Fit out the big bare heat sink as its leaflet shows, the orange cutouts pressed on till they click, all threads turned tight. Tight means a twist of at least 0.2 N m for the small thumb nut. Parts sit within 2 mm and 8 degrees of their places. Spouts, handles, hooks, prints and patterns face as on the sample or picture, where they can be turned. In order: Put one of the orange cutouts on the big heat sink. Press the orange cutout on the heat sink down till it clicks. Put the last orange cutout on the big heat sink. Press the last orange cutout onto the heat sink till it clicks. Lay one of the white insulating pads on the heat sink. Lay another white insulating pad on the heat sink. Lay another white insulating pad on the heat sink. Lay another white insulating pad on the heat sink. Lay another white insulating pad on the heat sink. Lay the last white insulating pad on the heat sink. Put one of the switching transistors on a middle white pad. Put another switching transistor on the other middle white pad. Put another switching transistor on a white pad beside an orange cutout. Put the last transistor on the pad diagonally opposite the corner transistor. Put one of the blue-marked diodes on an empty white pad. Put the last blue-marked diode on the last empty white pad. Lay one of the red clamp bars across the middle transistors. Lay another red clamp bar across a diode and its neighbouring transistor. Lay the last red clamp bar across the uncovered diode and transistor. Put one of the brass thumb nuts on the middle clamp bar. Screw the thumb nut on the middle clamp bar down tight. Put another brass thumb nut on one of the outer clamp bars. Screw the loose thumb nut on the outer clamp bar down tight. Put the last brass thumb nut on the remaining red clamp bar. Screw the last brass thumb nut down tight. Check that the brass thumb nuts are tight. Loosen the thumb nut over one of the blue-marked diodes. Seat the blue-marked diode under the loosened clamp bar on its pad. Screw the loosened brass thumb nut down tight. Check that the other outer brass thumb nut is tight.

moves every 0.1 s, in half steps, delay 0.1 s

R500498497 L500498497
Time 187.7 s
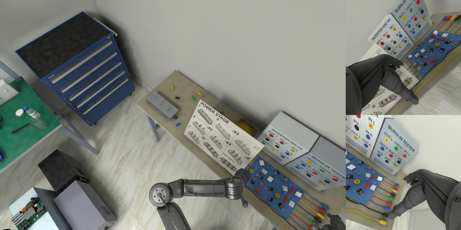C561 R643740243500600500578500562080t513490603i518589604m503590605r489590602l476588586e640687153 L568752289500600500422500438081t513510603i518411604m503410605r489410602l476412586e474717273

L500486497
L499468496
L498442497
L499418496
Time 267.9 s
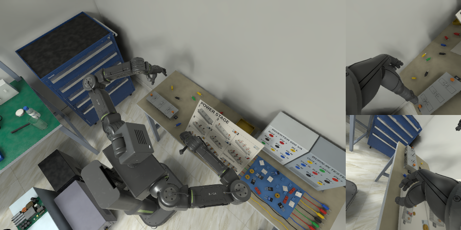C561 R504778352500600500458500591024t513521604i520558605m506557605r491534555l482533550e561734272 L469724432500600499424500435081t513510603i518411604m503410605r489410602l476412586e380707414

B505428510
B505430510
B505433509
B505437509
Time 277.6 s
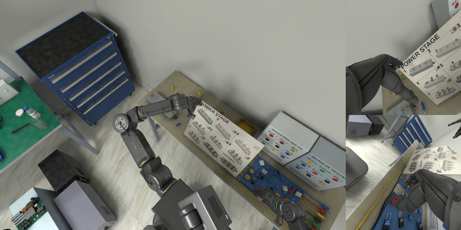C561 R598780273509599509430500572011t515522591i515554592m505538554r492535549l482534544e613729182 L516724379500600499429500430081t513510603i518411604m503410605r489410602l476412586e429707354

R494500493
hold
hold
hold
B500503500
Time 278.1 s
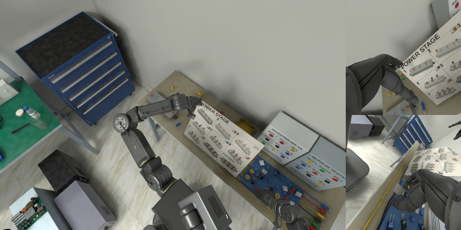C561 R597781272509599508430500571011t515522591i515554592m505538554r492535549l482534544e612729180 L516724379500600499429500430081t513510603i518411604m503410605r489410602l476412586e429707354

B500508499
B499514498
B499519497
B498525496
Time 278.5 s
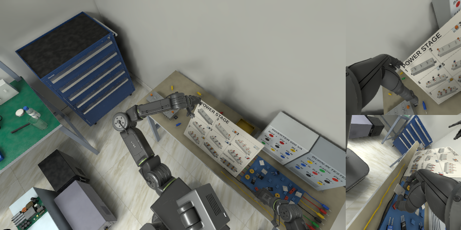C561 R595781274508599509430500572011t515522591i515554592m505538554r492535549l482534544e610729182 L515724381500600500429500430081t513510603i518411604m503410605r489410602l476412586e427707356

B498531496
B498536495
B498541494
B497546493
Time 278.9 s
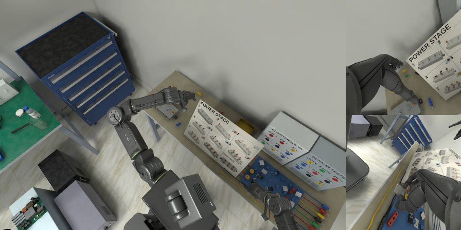C561 R585781281509599508431500573011t515522591i515554592m505538554r492535549l482534544e600729188 L506724389500600500428500431081t513510603i518411604m503410605r489410602l476412586e420707365

B497550493
Rt499505497i501495498r499501499 B497554493
B497559492
B496563491
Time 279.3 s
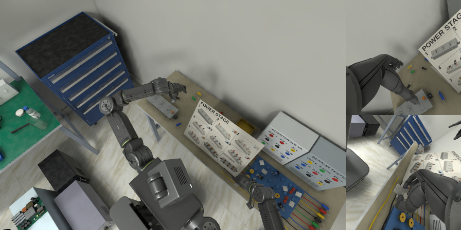C561 R571781294509599508433500574011t514522591i515554592m505538554r492535548l482534544e585729200 L494724403500600500426500432081t513510603i518411604m503410605r489410602l476412586e408707380

B496566490
B496568490
B497571490
B497573490
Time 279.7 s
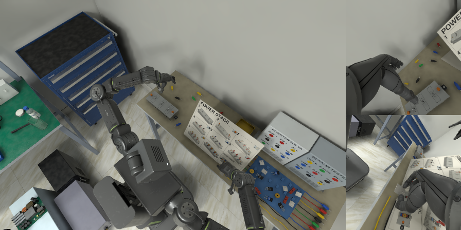C561 R552781310509599508435500576011t514523591i515555592m505538554r491535548l482534544e564729215 L478724421500600500425500434081t513510603i518411604m503410605r489410602l476412586e392707400

B496575489
B496576489
B496577489
B496577489
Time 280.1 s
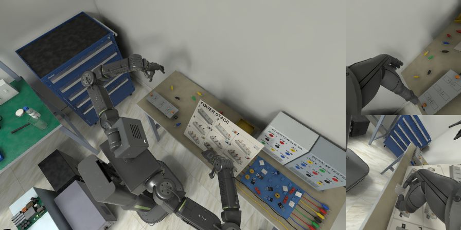C561 R531781329509599508437500578011t514523591i515555592m505538554r491535548l482534544e540729234 L461724443500600500423500437081t513510603i518411604m503410605r489410602l476412586e374707424

B495577489
B496576489
B496576489
B496574490
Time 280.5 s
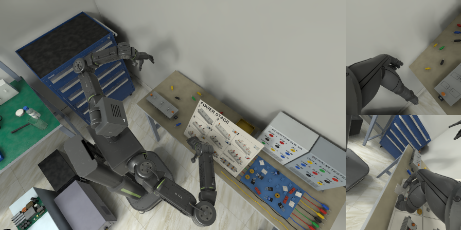C561 R511781349510599507440500580011t514523591i515555592m505538554r491535548l482534544e517729254 L444724465500600500421500439081t513510603i518411604m503410605r489410602l476412586e357707448

B496572490
B496570490
B497568490
B497564491
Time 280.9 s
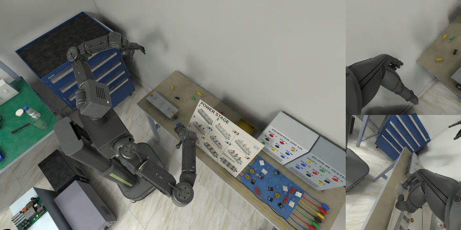C561 R492781369510599507442500581011t514523591i515555592m505538554r491535548l482534544e496729273 L429724486500600499419500441081t513510603i518411604m503410605r489410602l476412586e341707473

B497560492
B496557492
B497553492
B497548493
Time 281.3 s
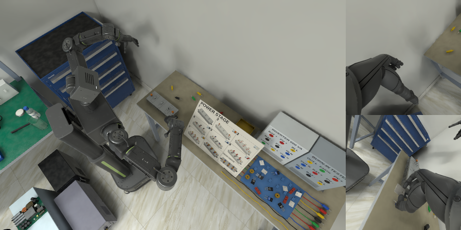C561 R479781383510599507444500583011t514523591i515555592m505538554r491535548l482534544e478729290 L418724503500600499418499443081t513510603i518411604m503410605r489410602l476412586e328707493

B498544494
B498539495
B498534495
B498528496
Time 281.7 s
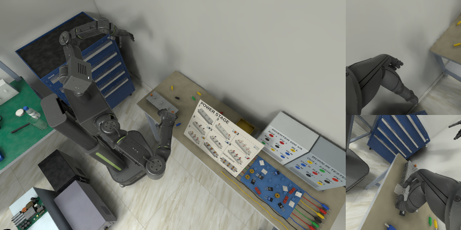C561 R467781397510599506445500584011t514523591i515555592m505538554r491535548l482534544e465729303 L408724518500600499417500445081t513510603i518411604m503410605r489410602l476412586e319707509

B498522496
Rt501504498 B499516497
B499511498
hold
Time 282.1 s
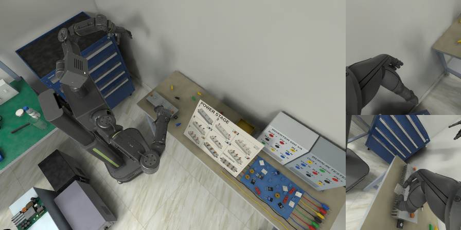C561 R462780403510599506446500584011t514523591i515555592m505538554r491535548l482534544e458729309 L404724524500600499416500446081t513510603i518411604m503410605r489410602l476412586e315707517

hold
hold
hold
hold
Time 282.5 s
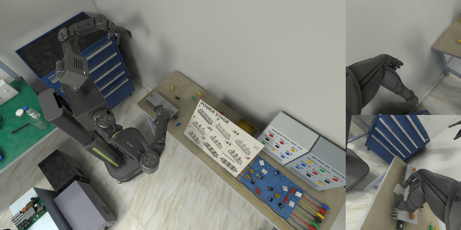C561 R462781403510599507446500584011t515523591i515555592m505538554r491535548l482534544e457729310 L404724524500600500416500446081t513510603i518411604m503410605r489410602l476412586e314707518

hold
R497500520500496500500
R496500540498490500500
R497502573496484501500
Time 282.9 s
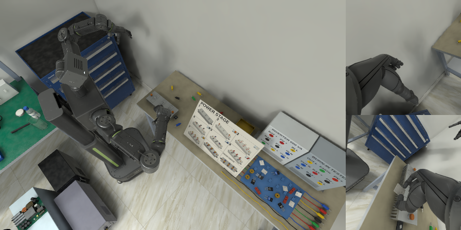C561 R461781405510599507445500584011t515523591i515555592m505538554r491535548l482534544e458729311 L404724524500600500416500446081t513510603i518411604m503410605r489410602l476412586e314707518

R497504596496480501500
R495504604496478501500
R495506598496478501500
R494514577496482501500
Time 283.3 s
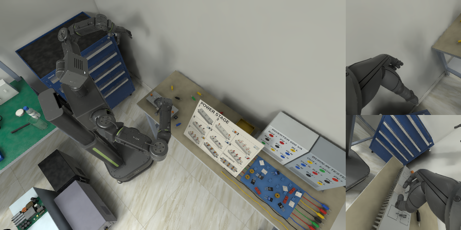C561 R461782420508600505436502577011t515523591i515555592m505538554r491535548l482534544e467733326 L405724524500600500416500446081t513510603i518411604m503410605r489410602l476412586e314707518

R495524554498486500500
R496536532
R498540516500496498500e505512524
R499530504
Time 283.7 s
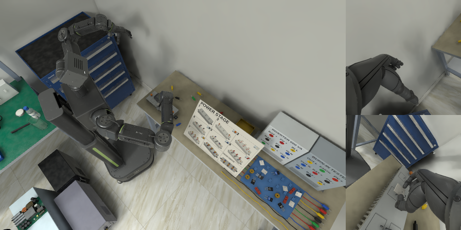C561 R461786430508600503430503571011t515523591i515555592m505538554r491535548l482534544e471736339 L404724524500600500416500446081t513510603i518411604m503410605r489410602l476412586e314707518

hold
R499502498500500500500
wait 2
R500502498
R500504498501500502500
